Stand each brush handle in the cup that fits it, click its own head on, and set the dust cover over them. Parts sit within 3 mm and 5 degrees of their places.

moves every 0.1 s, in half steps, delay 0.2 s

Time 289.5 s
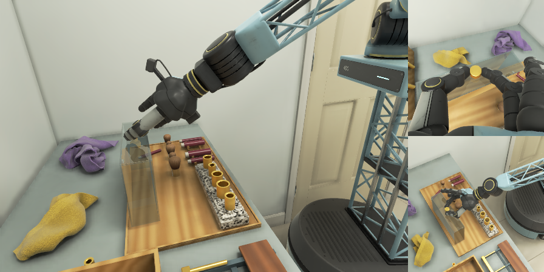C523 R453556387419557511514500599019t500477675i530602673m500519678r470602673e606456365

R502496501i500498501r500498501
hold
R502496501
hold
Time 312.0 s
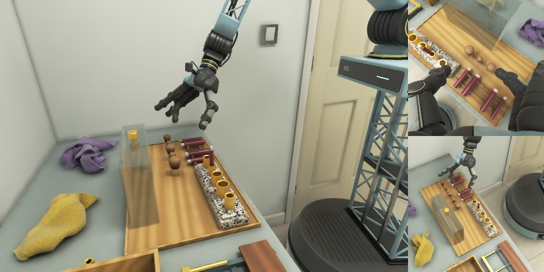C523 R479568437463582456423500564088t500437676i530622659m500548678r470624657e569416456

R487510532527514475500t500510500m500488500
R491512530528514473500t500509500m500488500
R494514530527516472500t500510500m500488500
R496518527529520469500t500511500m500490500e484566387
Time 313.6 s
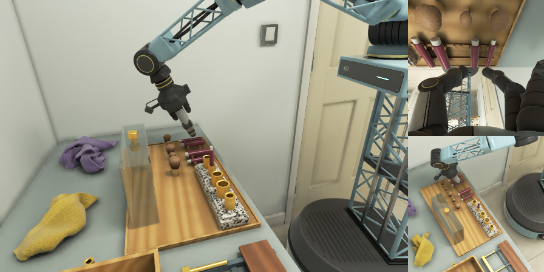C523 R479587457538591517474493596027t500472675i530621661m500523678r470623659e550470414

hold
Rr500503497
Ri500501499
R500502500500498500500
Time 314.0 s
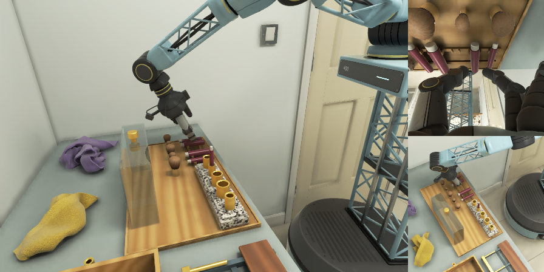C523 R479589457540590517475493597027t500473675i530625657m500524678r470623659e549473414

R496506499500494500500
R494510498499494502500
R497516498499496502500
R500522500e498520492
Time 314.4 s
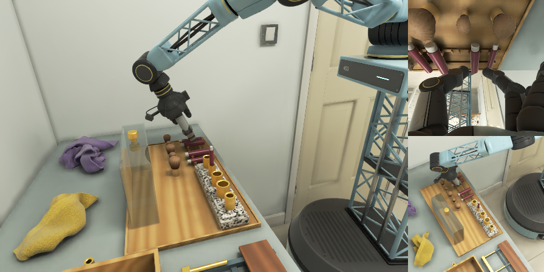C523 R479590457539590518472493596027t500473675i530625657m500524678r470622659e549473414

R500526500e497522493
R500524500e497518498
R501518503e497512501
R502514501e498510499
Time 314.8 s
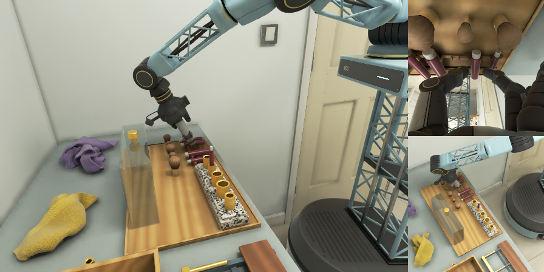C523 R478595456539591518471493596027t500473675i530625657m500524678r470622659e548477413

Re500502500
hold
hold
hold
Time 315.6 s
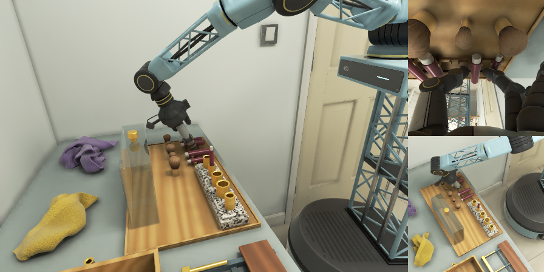C523 R479598457538590518471493596025t500474675i530625657m500522678r470622660e548479413

Rt500504500m500496500
Rt500504500m500496500
Rt500499500m500500501
Rt500502499i500497502m500496498r500502498
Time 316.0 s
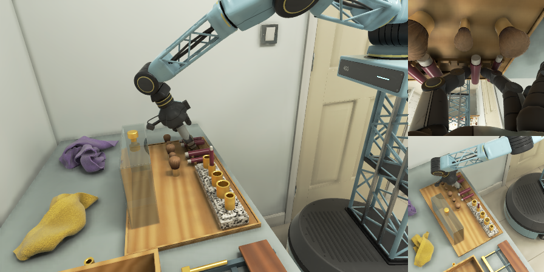C523 R479598457539590519471492595018t500478676i530625657m500519678r470621660e548479413

Ri500495505r500499501
Rt500504499i500493506m500495498r500498502
Ri500492506r500498502
Rr500498502
Ri500495503r500498502
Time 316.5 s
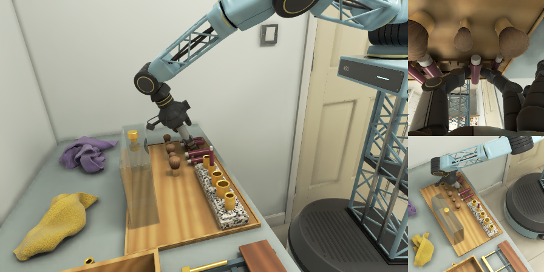C523 R479598457539590519471492595017t500478675i530619662m500518678r470619662e548479413

R500496500i500496503
R500476500
R502452497498502503500
R509432484495506518500e536428469
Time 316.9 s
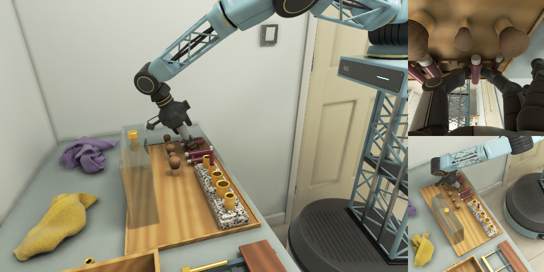C523 R479598457539590519471492595017t500478676i530612666m500518678r470616664e548478413

R513420470493510531500e563396451
R519418455491512540500e580380448
R521424452491514545500
R525432442492516546500
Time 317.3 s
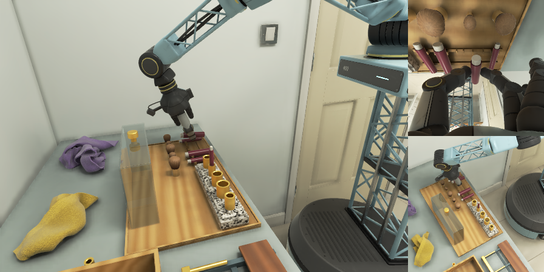C523 R480583452525596513478492597017t500478676i530611668m500519678r470616665e559458405

R531440427494516547500
R533450414497516549500e621408448
R534460412499516548500e622428446
R534466409500516546500
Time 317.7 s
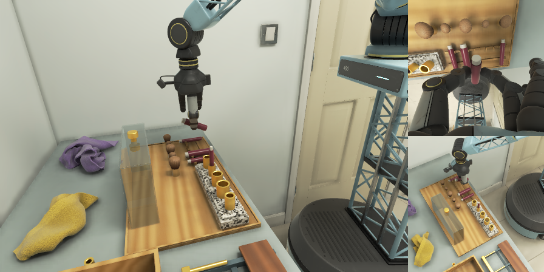C523 R485570439492599506492493599017t500478676i530611668m500519678r470616665e582435396

R534470409501516544500
R533470406501516547500
R534470405501516547500
R530482426500512539500
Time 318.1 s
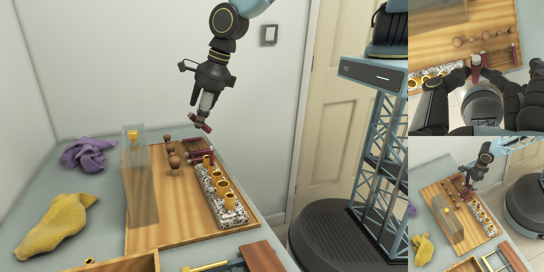C523 R492562420460591509506493600017t500478676i530611668m500519678r470616665e606423388

R519492452499504526500
R508498474500500517500e464444587
R505492475499498516500e464460573
R512494465499498516500e475476546
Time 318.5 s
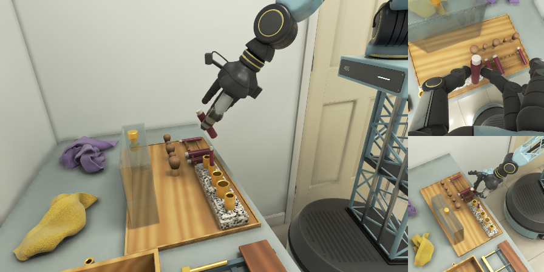C523 R497559407440579512515496599017t500478676i530611668m500519678r470615665e610413397

R508494467499498516500e488490524
R508496474499498516500e499502502
R511498471499498516500e502506490
R511506471499490519500e489510495
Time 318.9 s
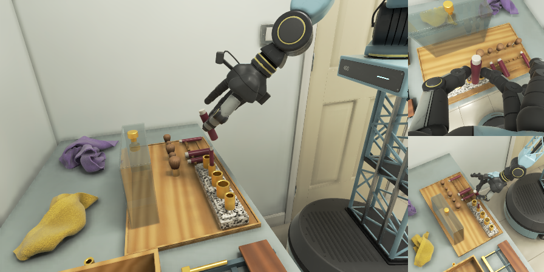C523 R499557400430570511514498599017t500478676i530611668m500519678r470615665e608410402

R511516471498482523500
R513522470497476525500
R513526470496472527500
R513542470498466528500
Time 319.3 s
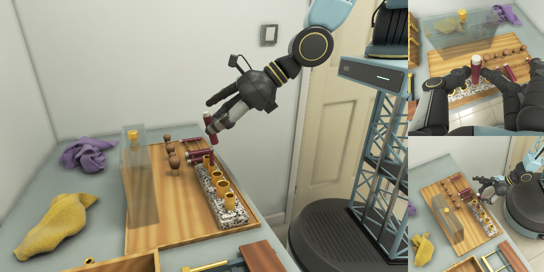C523 R501559393419558502503500600017t500478676i530611668m500519678r470615665e603413402

R512554472498464528500
R508562481497474518500e444578461
R505556493499488509500
R503532499
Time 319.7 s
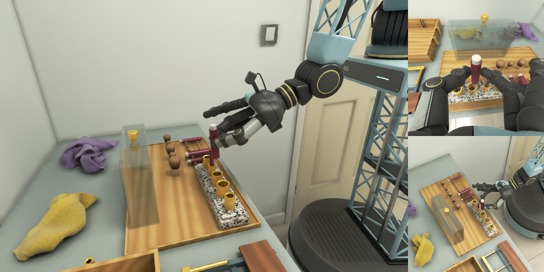C523 R504567387412544484482500598017t500478676i530611668m500519678r470615665e591426396

hold
hold
hold
hold
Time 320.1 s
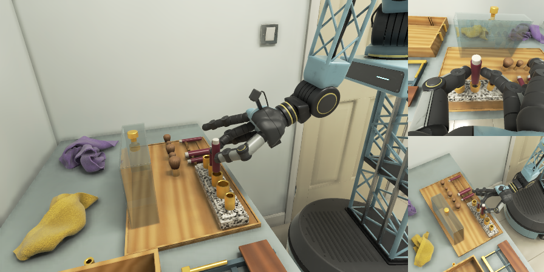C523 R504573387411542481479500598017t500478675i530611668m500519678r470615665e589431393

R499502502499500497500
R498504503499500494500
R499506502
R501508503
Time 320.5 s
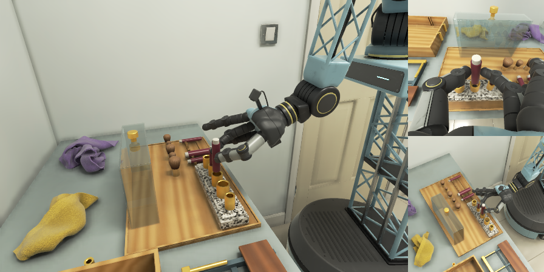C523 R504573387412543481479500598017t500478675i530611668m500519678r470615665e589430394

R500510500
R499510502
R499512502
R502512501
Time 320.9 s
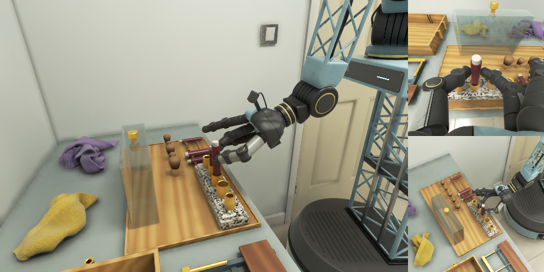C523 R504575387412544481479501598017t500478676i530611668m500519678r470615665e587432394

R500510500
R500510500
R500512500
R500512500
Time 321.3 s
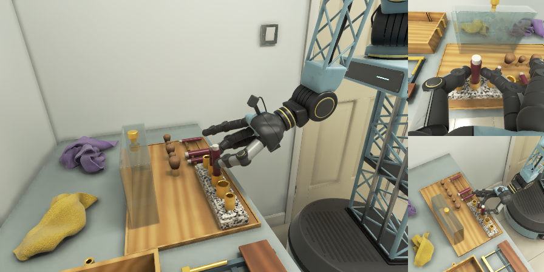C523 R504578387412544481479501598017t500478675i530611668m500519678r470615665e586434393

R499510502
R501510503
R502512501
R500512500
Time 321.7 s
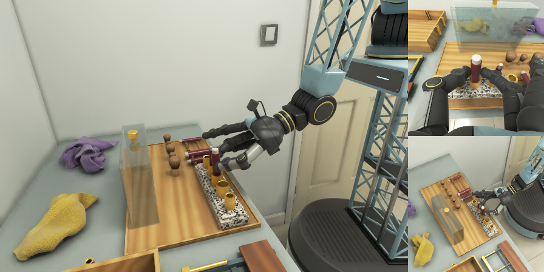C523 R504580387412544481479501598017t500478675i530611668m500519678r470615665e585437392

R500510500
R500510500
R500510500
R500508500
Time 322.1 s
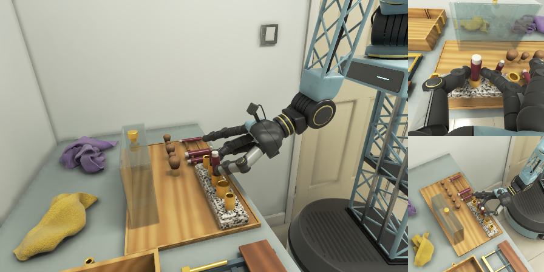C523 R504583387412544481479501598017t500478675i530611668m500519678r470615665e584439391

hold
hold
R502502501m500496499r500501499
R503502502t500501500m500498500
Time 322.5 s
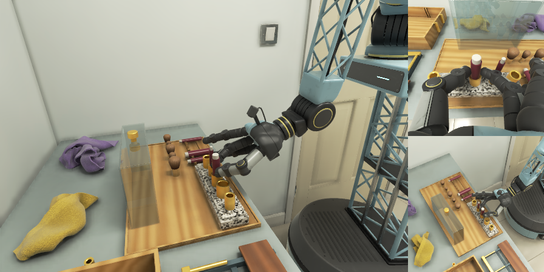C523 R504584387412544481479501598017t500478675i530611668m500519678r470615665e583440391

Rt500499500m500501500r500501500
Re506502492
Rt500499500
Rt500499500m500501500r500501500
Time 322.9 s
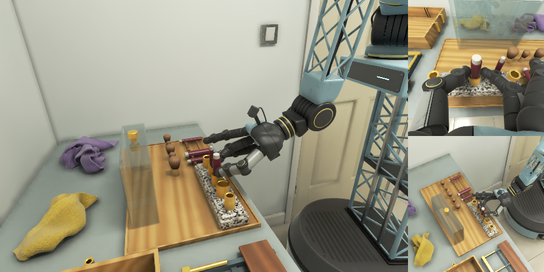C523 R504584387412544481479501598019t500477676i530611668m500519678r470614666e584440390

Rt500498500m500502500r500501500
R503496502t500498500m500502500
R517486504i500503498m500503500r500502499
R530476509501500498500i500508494r500504496
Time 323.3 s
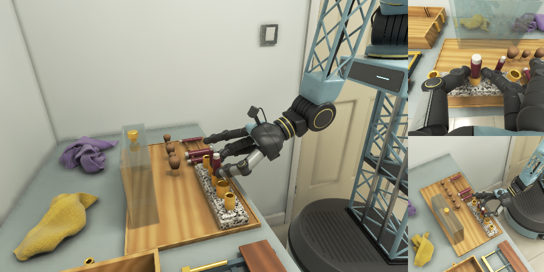C523 R504584387412544481479501598022t500476676i530611668m500521678r470616664e584440390

R535476524503504485500i500510492r500506495
R531484539506508467500i500509493r500507494
R517492556508510457500i500507495
R506496565510508451500r500503497
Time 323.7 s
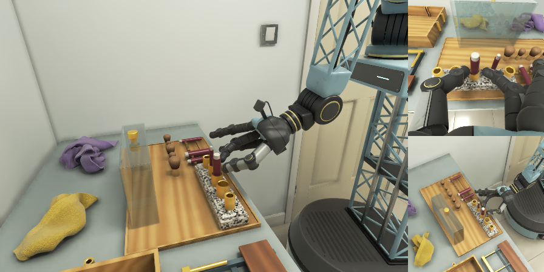C523 R510580391415551484481501598025t500475676i530619662m500523678r470620661e588429396

R492498568509504452500i500502498r500502498e496434590
R478496567506500456500e488452584
R469498569507498459500
R465498568507498461500i500504496
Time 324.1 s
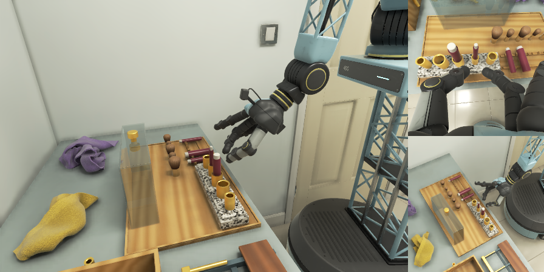C523 R511580404435576491486500599025t500475676i530622659m500523678r470624658e587416413

R466500567505498465500
R467500562506498467500
R466500564507496466500
R458500564507494461500
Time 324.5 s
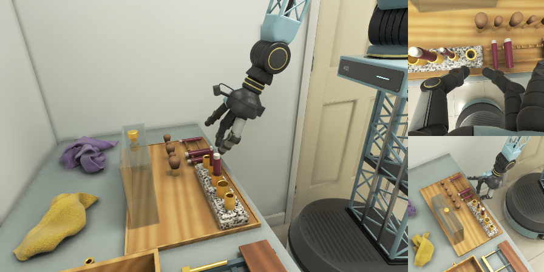C523 R505581418457590494485500599025t500475676i530622660m500523678r470624657e580413432

R450502568507492459500
R441504564506490456500
R433506551508486457500
R436514536509484462500
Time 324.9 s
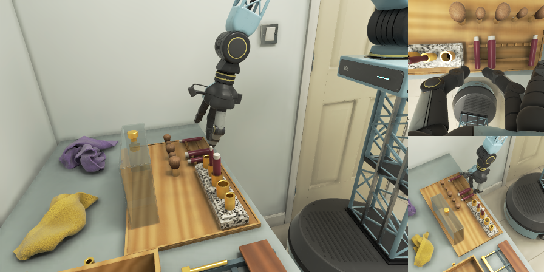C523 R496581431484599498480499598025t500475676i530622660m500523678r470624657e568418448

R457532519505488475500
R479538510504494488500
R492522504
hold
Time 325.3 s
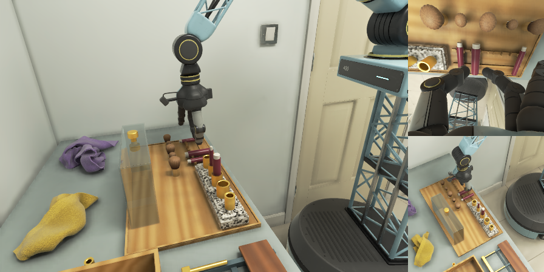C523 R486586438507600502471500596025t500475676i530622660m500523678r470624657e556432451

R500498500500500500500
hold
hold
R501508496
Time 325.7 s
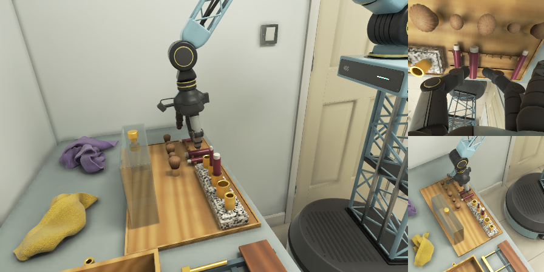C523 R485588438508600503471500596025t500475676i530622660m500523678r470624657e555433451

R502518494
R502526494
R501526498
R502524501
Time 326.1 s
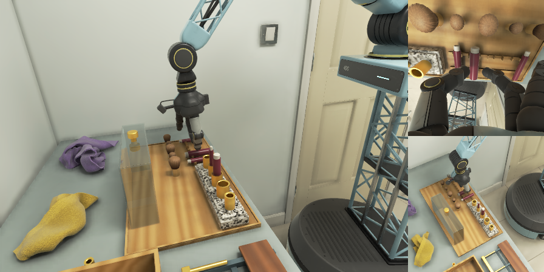C523 R485590437508600503471500596025t500475676i530622660m500523678r470624657e554435450

R500522500
R500520500
R500516500
hold
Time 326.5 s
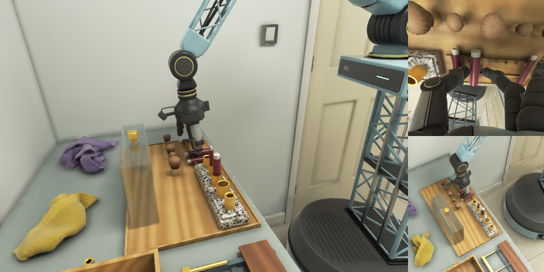C523 R485595437508600503471500596025t500475676i530622660m500523678r470624657e552438449

R502502501
Rt500499500
hold
R499500502t500502500i500503497m500498500
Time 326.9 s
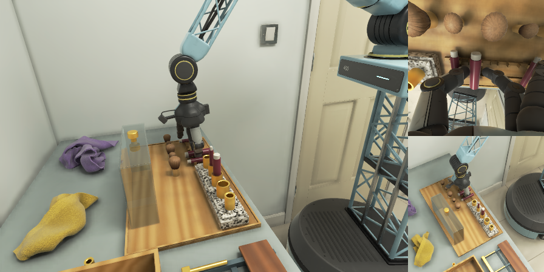C523 R485597437508600503471500596025t500475676i530622660m500523678r470624657e552439449

R499502502t500505500m500495500
R501504503499502502500
R501504503t500499500m500495500
Rt500501499m500499499
Rt500504498i500501499m500496498r500497503
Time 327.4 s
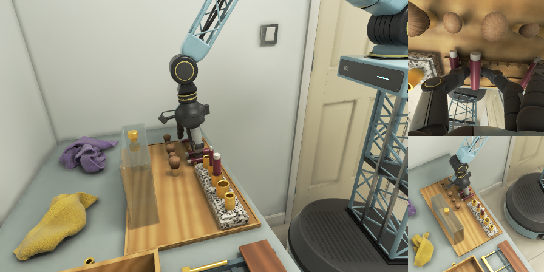C523 R485597437508600502471500596020t500476676i530621660m500520678r470624657e552439450

Ri500499501m500497499r500493506
Ri500498502
Rt500504499i500498501
Ri500498501r500495504
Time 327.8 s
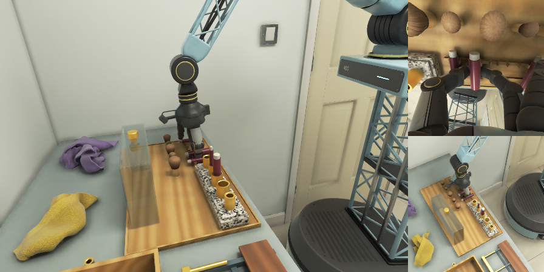C523 R485598437508600502471500596020t500476676i530619662m500519678r470620661e552439450

Ri500499501r500495504
Ri500495504
hold
Ri500499501
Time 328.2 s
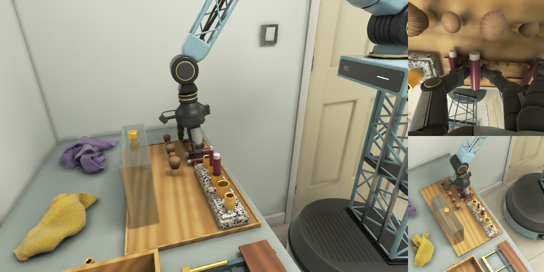C523 R485598437508600502471500596020t500476676i530618663m500519678r470614666e552439450

R501496503i500500499r500500499
R502478501
R506456499498500503500i500500499m500497499r500499500
R520440489495502518500i500497502r500498501
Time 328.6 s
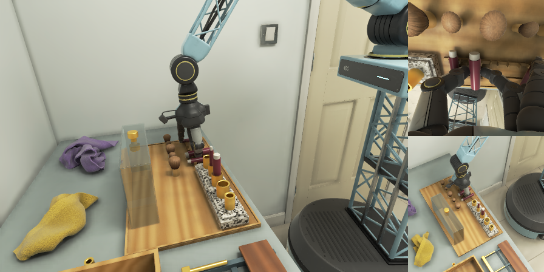C523 R485597437508600502471500596020t500476676i530614666m500519678r470612667e552438450

R536438479493504531500
R550442467490506539500
R552448460488508545500
R548454455490508546500
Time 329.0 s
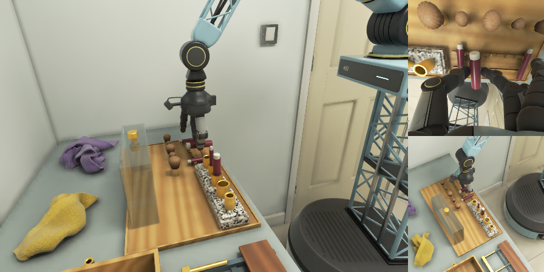C523 R490585434492600498473500596020t500476676i530611667m500520678r470611667e565421450

R542460446489506544500
R534468436491506540500
R530474436493506539500e547482435
R532472425492506543500e538490439
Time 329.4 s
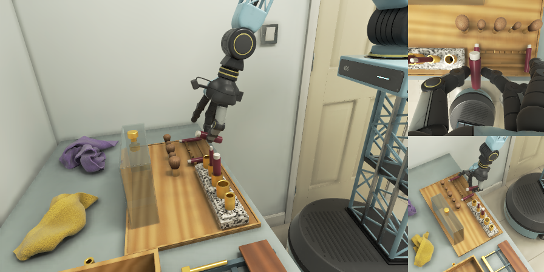C523 R500575423457590491479500598020t500476676i530610668m500520678r470611667e580409441

R533470421491508548500e533502428
R533470414493508549500
R534472409492508550500
R532472408491508552500
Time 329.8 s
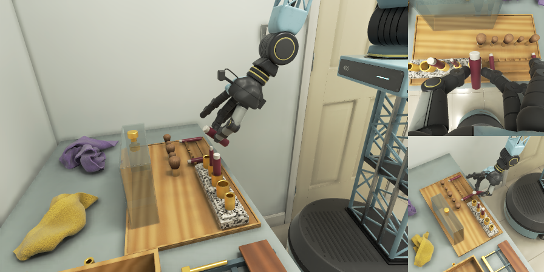C523 R506568407430571489484499599020t500476676i530610668m500520678r470611667e588409426

R523482411492508553500
R513494411494508554500
R501508418494508551500
R491522433494506547500e475618400
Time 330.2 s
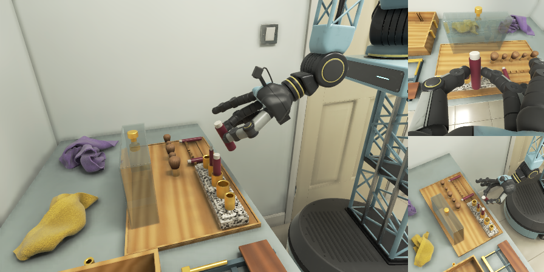C523 R511563391411545491489500599020t500476676i530610668m500520678r470611667e590421403

R484534445496506541500
R484548460497504532500
R490556476498502520500m500495498
R495546489
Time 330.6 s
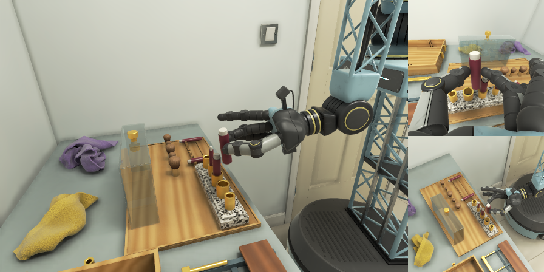C523 R509567378401515494494500600020t500476676i530610668m500520678r470611667e586444385

R497524498498500503500
hold
R500500500
hold
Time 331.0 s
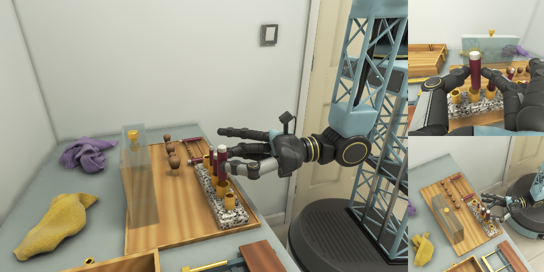C523 R508574375400508495495501600020t500476676i530610668m500519678r470611667e584453381

hold
hold
R500502500495500497500
R498502499489500495500
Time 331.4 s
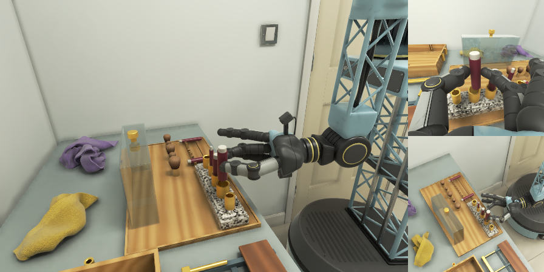C523 R508574375401508495495501600020t500476676i530610668m500519678r470611667e584453381

R497502501489500495500
hold
R500506500498500499500
R500508500
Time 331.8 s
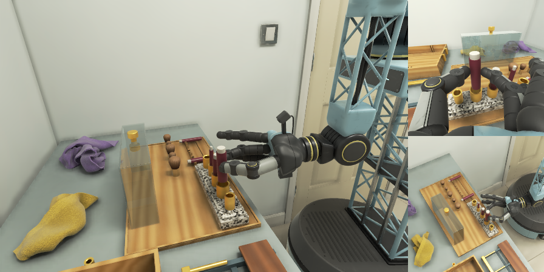C523 R508574375401511494495507600020t500476676i530610668m500519678r470611667e582451383

R500510500
R502510501
R502512501
R500512500
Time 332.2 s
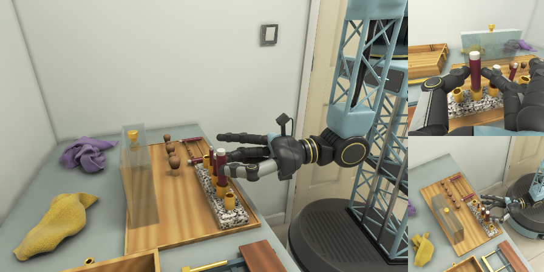C523 R508577375401511494495507600020t500476676i530610668m500519678r470611667e582453383

R500512500
R502512501
R502512501
R499510502
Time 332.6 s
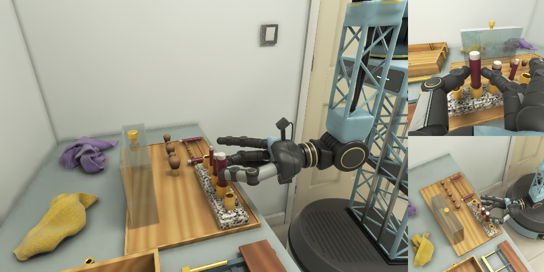C523 R508579375401511494495507600020t500476676i530610668m500519678r470611667e581456382

R499510502
R500510500
R500512500
R500512500
